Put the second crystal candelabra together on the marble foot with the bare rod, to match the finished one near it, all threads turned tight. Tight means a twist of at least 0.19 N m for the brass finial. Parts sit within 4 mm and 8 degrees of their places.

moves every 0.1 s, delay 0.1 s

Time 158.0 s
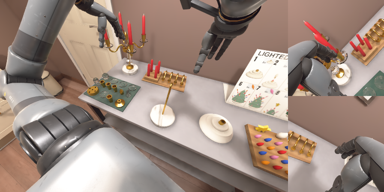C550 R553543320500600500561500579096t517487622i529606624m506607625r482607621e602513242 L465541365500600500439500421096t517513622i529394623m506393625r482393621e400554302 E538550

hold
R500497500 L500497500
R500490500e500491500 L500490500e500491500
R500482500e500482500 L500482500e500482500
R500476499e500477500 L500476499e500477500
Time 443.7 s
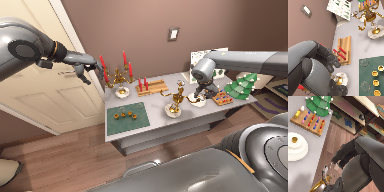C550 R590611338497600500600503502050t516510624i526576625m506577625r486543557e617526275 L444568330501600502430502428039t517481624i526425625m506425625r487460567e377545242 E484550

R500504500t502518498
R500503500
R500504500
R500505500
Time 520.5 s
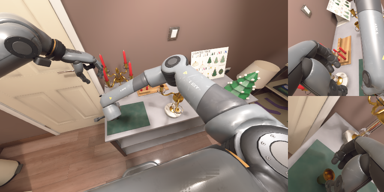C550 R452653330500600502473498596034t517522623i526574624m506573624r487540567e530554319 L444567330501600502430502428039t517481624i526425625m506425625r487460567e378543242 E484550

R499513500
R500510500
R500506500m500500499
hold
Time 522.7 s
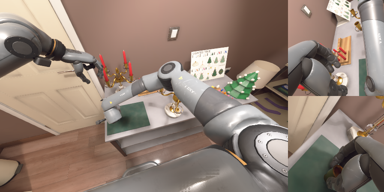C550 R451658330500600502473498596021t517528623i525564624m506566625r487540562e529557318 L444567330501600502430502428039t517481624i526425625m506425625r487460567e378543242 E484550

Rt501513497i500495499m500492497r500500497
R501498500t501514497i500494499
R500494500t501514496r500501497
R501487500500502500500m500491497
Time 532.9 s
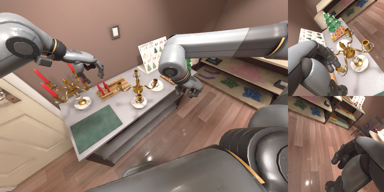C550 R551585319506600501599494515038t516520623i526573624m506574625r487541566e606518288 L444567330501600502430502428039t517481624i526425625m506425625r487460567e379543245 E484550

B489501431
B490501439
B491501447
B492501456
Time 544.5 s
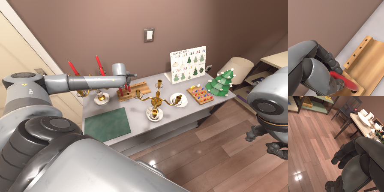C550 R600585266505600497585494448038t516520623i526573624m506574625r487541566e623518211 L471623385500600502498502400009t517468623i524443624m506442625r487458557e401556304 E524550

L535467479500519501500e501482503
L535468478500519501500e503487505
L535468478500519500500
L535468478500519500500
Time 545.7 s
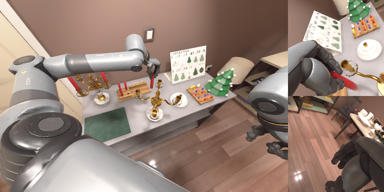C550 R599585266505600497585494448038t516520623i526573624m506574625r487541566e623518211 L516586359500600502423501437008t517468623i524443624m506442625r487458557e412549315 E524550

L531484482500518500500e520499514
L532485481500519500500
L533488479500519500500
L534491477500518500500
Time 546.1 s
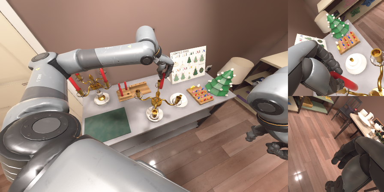C550 R599585266505600497585494448038t516520623i526573624m506574625r487541566e623518211 L531581350501600502408501461008t517468623i524443624m506442625r487458557e422549321 E524550

L536493476500518500500
L538496474500517499500
L534498475500514499500
L525499480500510500500
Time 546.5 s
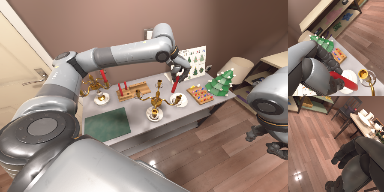C550 R599585266505600497585494448038t516520623i526573624m506574625r487541566e623518211 L547579340501600501401502485008t517468623i524443624m506442625r487458557e436552326 E524550

L514499487500506500500
L505499494
Lt502485495i499507498m500508496r500499500
hold
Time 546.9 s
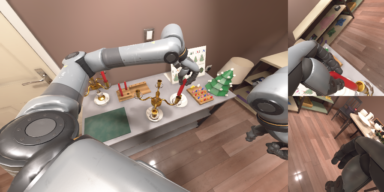C550 R599585266505600497585494448038t516520623i526573624m506574625r487541566e623518211 L551579336501600501401501490009t517468623i524443624m506442625r486458557e440552328 E524550

hold
L501500499
L502502497500500501500
L502503496501500502500
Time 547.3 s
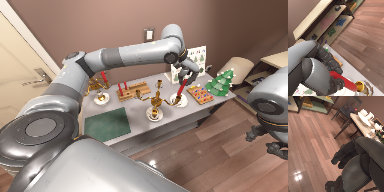C550 R599585266505600497585495448038t516520623i526573624m506574625r487541566e623518211 L551579336501600501401501490008t517467623i524443625m506442624r486457557e440552328 E524550

L502503496
L502503496500500501500
L502504497500500502500
L502504498
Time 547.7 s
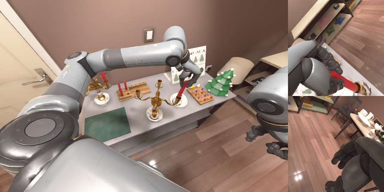C550 R599585266505600497585494448038t516520623i526573624m506574625r487541566e623518211 L552581334498600502401498490008t517467623i524443625m506442624r486457557e442552328 E524550

L501504498
L500504499
L499503500
L499503500
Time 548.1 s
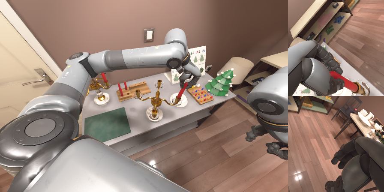C550 R599585266505600497585495448038t516520623i526573624m506574625r487541566e623518211 L552582334498600502401498490008t517467623i524443625m506442624r486457557e442553328 E524550

L499504500
L500505500
L500499500
hold
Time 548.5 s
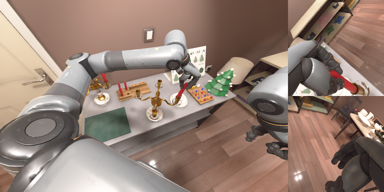C550 R599585266505600497585495448038t516520623i526573624m506574625r487541566e623518212 L552582334498600502401498490008t518467623i524443625m506442624r486457557e442553328 E524550

hold
hold
hold
hold
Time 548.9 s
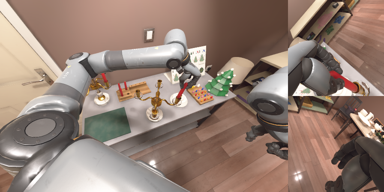C550 R599585266505600497585495448038t516520623i526573624m506574625r487541566e623518211 L552582334498600502401498490008t518467623i524443625m506442624r486457557e442553328 E524550

hold
L500501500
L500502500
L500504499
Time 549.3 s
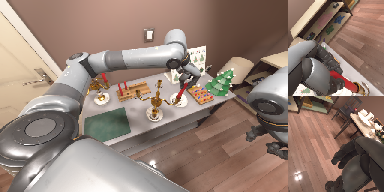C550 R599585266505600497585495448038t516520623i526573624m506574625r487541566e623518211 L552583334498600502401498490008t518467623i524443625m506442624r486457557e442553328 E524550

L500500500
hold
L500500501
hold
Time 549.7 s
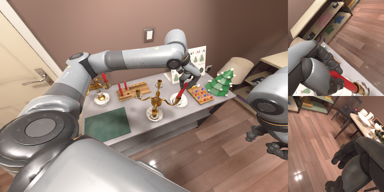C550 R599585266505600497585495448038t516520623i526573624m506574625r487541566e623518211 L552582334498600502401498490008t518467623i524443625m506442624r486457557e442553328 E524550

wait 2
L500499499
hold
L500499500t500486495
L500499500
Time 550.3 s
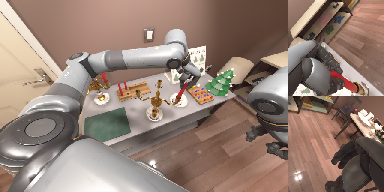C550 R599585266505600497585495448038t516520623i526573624m506574625r487541566e623518211 L552582334498600502401498490008t518467623i524443625m506442624r486457557e442553328 E524550

hold
hold
hold
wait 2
L500502500
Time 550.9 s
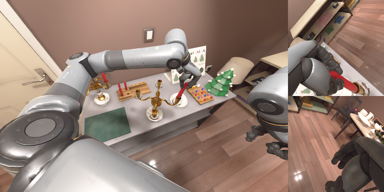C550 R599585266505600497585495448038t516520623i526573624m506574625r487541566e623518211 L552582334498600502401498490008t517467623i524443625m506442624r486457557e442553328 E524550

L500503500
L500504500
L499505500
L500499500
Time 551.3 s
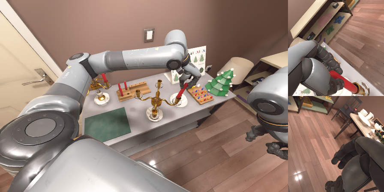C550 R599585266505600497585495448038t516520623i526573624m506574625r487541566e623518211 L553583334498600502401498490008t517467623i524443625m506442624r486457557e442554328 E524550

hold
L500500501
hold
hold
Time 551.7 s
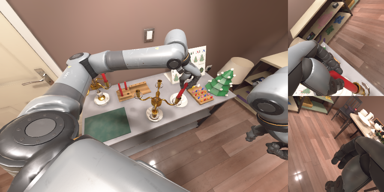C550 R599585266505600497585495448038t516520623i526573624m506574625r487541566e623518211 L553582334498600502401498490008t517467623i524443625m506442624r486457557e442553328 E524550

hold
L499501500
L499502500
L499503500
L500505500
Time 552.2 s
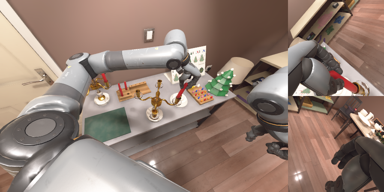C550 R599585266505600497585495448038t516520623i526573624m506574625r487541566e623518211 L552583334498600502401498490008t517467623i524443625m506442624r486457557e442553328 E524550

L500500500
hold
hold
hold
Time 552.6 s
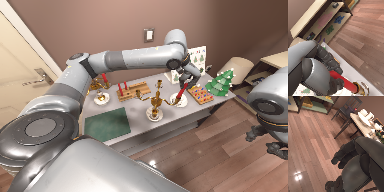C550 R599585266505600497585495448038t516520623i526573624m506574625r487541566e623518211 L552583334498600502401498490008t517467623i524443625m506442624r486457557e442553328 E524550

hold
hold
L500497502
L500493505
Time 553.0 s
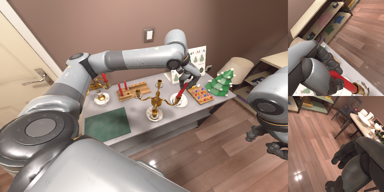C550 R599585266505600497585495448038t516520623i526573624m506574625r487541566e623518211 L552582334498600502401498490008t517467623i524443625m506442624r486457557e442553328 E524550

L500492508
L499494509
L499496506
hold
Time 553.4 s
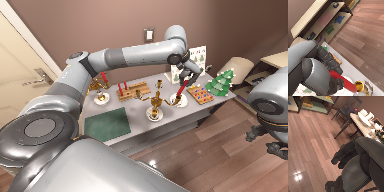C550 R599585266505600497585495448038t516520623i526573624m506574625r487541566e623518211 L552580337498600502401498490008t517467623i524443625m506442624r486457557e443552328 E524550

hold
hold
L500501498
L500502497499500499500
L500502496498500498500
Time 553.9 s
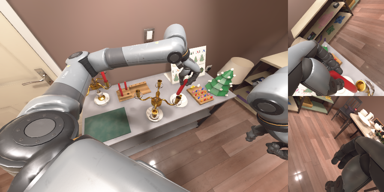C550 R599585266505600497585495448038t516520623i526573624m506574625r487541566e623518211 L552580337498600502401498490008t517467623i524443625m506442624r486457557e442553328 E524550

L500502495498500498500
L500503495498500499500
L500503495498500499500
L501503495498500498500t501486496
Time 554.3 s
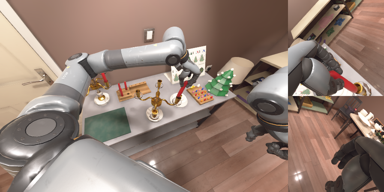C550 R599585266505600497585495448038t516520623i526573624m506574625r487541566e623518211 L552581335500600499401500490008t517467623i524443625m506442624r486457557e441554328 E524550

L501504497
L500504499
L499504500
L500500500
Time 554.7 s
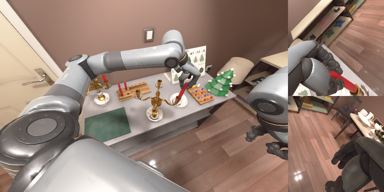C550 R599585266505600497585495448038t516520623i526573624m506574625r487541566e623518211 L553582334502600498401502490008t517468623i524443625m506442624r486457557e441555327 E524550

hold
hold
hold
hold
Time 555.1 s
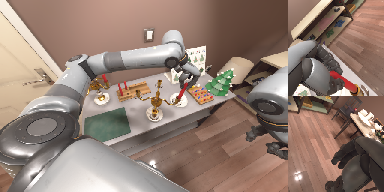C550 R599585266505600497585495448038t516520623i526573624m506574625r487541566e623518211 L553582334502600498401502490008t517468623i524443625m506442624r486457557e441555327 E524550

hold
L499498503
L499495506
L499494508
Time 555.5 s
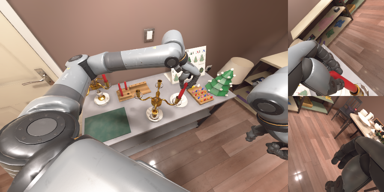C550 R599585266505600497585495448038t516520623i526573624m506574625r487541566e623518211 L552582335502600498401502490008t517468623i524443625m506442624r486457557e441555328 E524550

L499495508
L499497505
L500499502
hold
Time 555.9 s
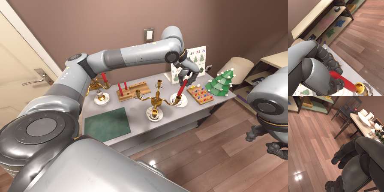C550 R599585266505600497585495448038t516520623i526573624m506574625r487541566e623518211 L552580337502600497401502490008t517468623i524443625m506442624r486457557e441554328 E524550

hold
L500500499
L500501497
L500501496500500501500
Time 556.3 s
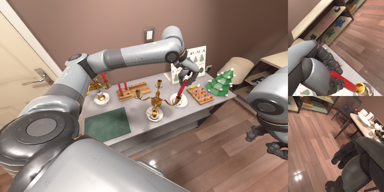C550 R599585266505600497585495448038t516520623i526573624m506574625r487541566e623518211 L552580337502600498401502490008t517468623i524443625m506442624r486457557e441554328 E524550

L500501495
L501502494
L501503495500500501500
L500504496
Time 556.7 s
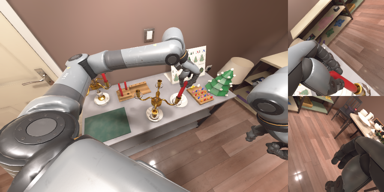C550 R599585266505600497585495448038t516520623i526573624m506574625r487541566e623518211 L552582335500600498401500490008t517468623i524443625m506442624r486457557e442554328 E524550

L500504498
L500504500
L500503500
L500503500
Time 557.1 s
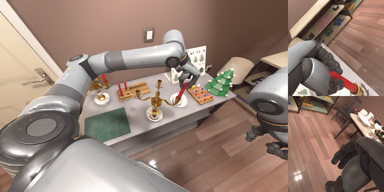C550 R599585266505600497585495448038t516520623i526573624m506574625r487541566e623518211 L552583334500600498401500490008t517468623i524443625m506442624r486457557e442555328 E524550

L499504500
L499505500
L500505500
L500504500
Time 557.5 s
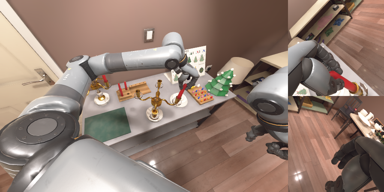C550 R599585266505600497585495448038t516520623i526573624m506574625r487541566e623518211 L552585334500600497401500490008t517468623i524443625m506442624r486457557e441556327 E524550

L500504500
L499505500
L499505500
L500504500
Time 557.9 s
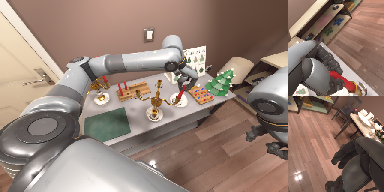C550 R599585266505600497585495448038t516520623i526573624m506574625r487541566e623518211 L552587335500600498401500490008t517468623i524443625m506442624r486457557e441557327 E524550

L500505499
L500505499
L500499500
hold
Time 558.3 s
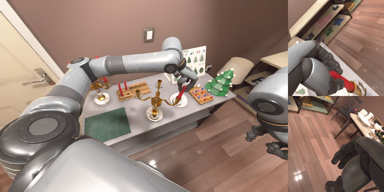C550 R599585266505600497585495448038t516520623i526573624m506574625r487541566e623518211 L552588334500600498401500490008t517468623i524443625m506442624r486457557e441557327 E524550

hold
hold
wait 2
Lt501491498i500505499m500505498
Lt500498500i500501500m500501500
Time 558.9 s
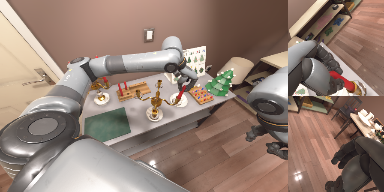C550 R599585266505600497585495448038t516520623i526573624m506574625r487541566e623518211 L552588334500600498401500490009t517468623i524443625m506442624r486457557e441557327 E524550

Lt500501500i500499500m500499500
Lt500501500i500498500m500498500
Lt500502499i500498499m500498499
Lt500502500i500497500m500498500
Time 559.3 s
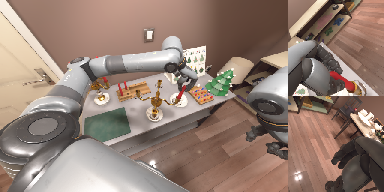C550 R599585266505600497585495448038t516520623i526573624m506574625r487541566e623518211 L552588334500600498401500490013t517470623i525441625m506440624r486457557e441557327 E524550

Lt500507500i501490500m500492500r500501502
Lr500502506
Lt500503500r500503507
Lr500502506
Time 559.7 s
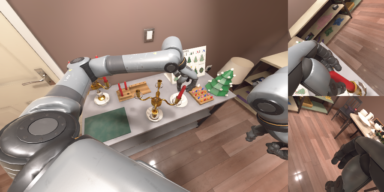C550 R599585266505600497585495448038t516520623i526573624m506574625r487541566e623518211 L552588334500600498401500490027t517476623i525432625m506432624r487459562e441557327 E524550

Lr500501504
Lr500500503
L499498500
L499491500
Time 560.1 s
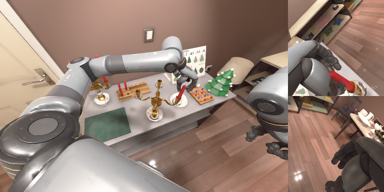C550 R599585266505600497585495448038t516520623i526573624m506574625r487541566e623518211 L552588334500600498401500490027t517475623i525431625m506432624r487460566e441557327 E524550

L500484500
L500479500
L499479499
L496480499
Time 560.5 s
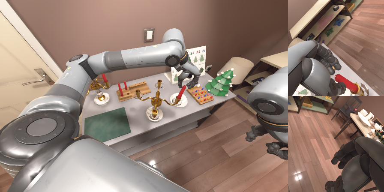C550 R599585266505600497585495448038t516520623i526573624m506574625r487541566e623518211 L552580334500600498401500490027t517475623i525431625m506432624r487460566e442554328 E524550

L489481497
L477483493
L467486490
L462487488
